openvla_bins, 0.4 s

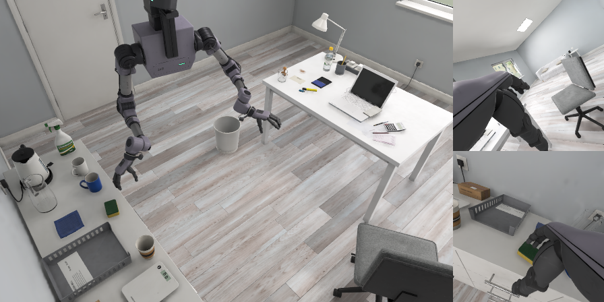R -535 176 1866, 16 87 47, -80 40 -46, 82, tips 15 -2 124, 25 95 125, 5 96 125, -15 95 122, -38 94 107. L 257 -129 2035, 50 77 40, -78 21 59, 96, tips 15 12 123, 26 -105 124, 5 -106 125, -16 -106 122, -40 -102 103. Base. Camera 2336, 0 -72 -69

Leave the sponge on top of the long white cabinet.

129 127 128 128 128 128 219 128 128 128 128 128 128 128 128 128 128 128 128 128 128 128 128 128 128 128 128 128 255 128 128 128 128 128 128 128 128 128 128 128 128 128 128 128 128 128 128
